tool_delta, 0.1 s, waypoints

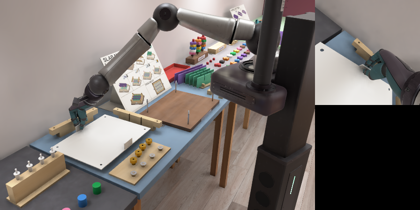R -322 631 1096, 0 100 1, -87 0 50, 0, tips 15 39 124, 21 53 125, 4 53 126, -13 52 122, -28 50 109. Base. Camera 1524, 0 44 90, 100 -1 0

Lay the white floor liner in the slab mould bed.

R500500500500501500500t501513495i500493498m500495498r500497499l500500500 B500500500
